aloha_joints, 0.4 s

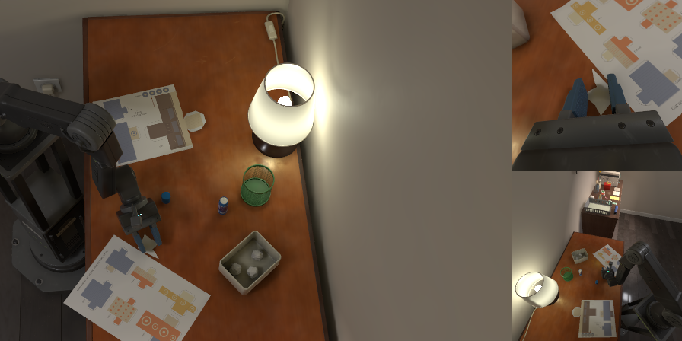R joints -10 56 131 -148 59 4, 421 33 773, 74 -33 -59, -41 -91 0, 33. Camera 848 -319 2462, -19 37 -91, 78 62 9
[-0.178, 0.979, 2.279, -2.585, 1.038, 0.074, 0.35]

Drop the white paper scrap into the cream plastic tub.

[-0.177, 0.991, 2.268, -2.584, 1.035, 0.072, 0.25]
